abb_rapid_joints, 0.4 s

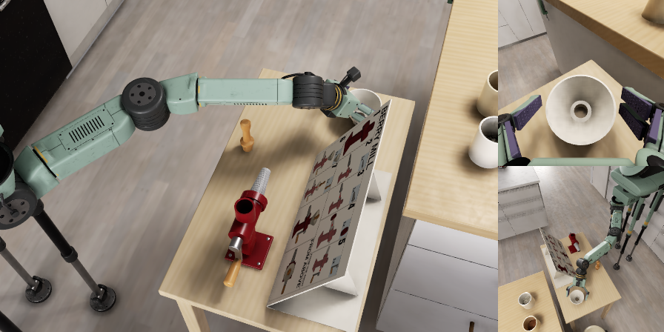R joints -54 96 98 44 114 52 -49, 943 497 67, 52 54 -66, 72 -69 0, 120. Torso joints 594. Base. Camera 929 -491 1178, -17 55 -82, 97 22 -5
MoveAbsJ [-53.5,96.5,97.7,44.1,114.1,52.3,-48.5], vmax, fine, tool0;
g_MoveTo 119.8;
Set_torso [593.8];
Set_base [0.0,0.0,0.0];

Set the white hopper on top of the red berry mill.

MoveAbsJ [-53.6,96.5,97.6,44.0,113.9,52.4,-48.3], vmax, fine, tool0;
g_MoveTo 94.8;
Set_base [-0.1,-0.2,0.0];
